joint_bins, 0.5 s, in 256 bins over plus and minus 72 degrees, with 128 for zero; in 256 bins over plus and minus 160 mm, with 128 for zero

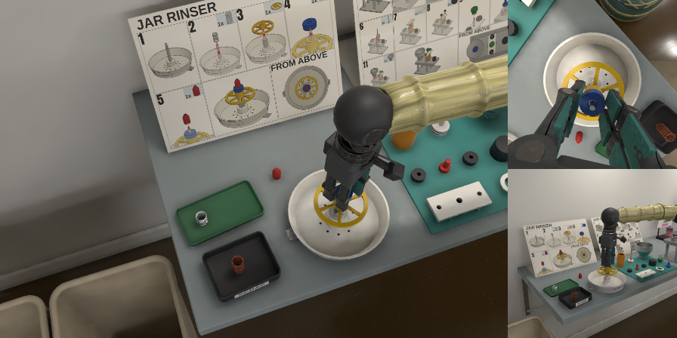R joints 113 29 83 100 -69 -90 -120, 700 0 131, 0 0 -100, -18 98 0, 32. Torso joints 432. Camera 416 369 975, 43 -27 -86, -57 -82 -3

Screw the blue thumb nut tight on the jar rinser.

136 126 117 128 134 135 215 58 128
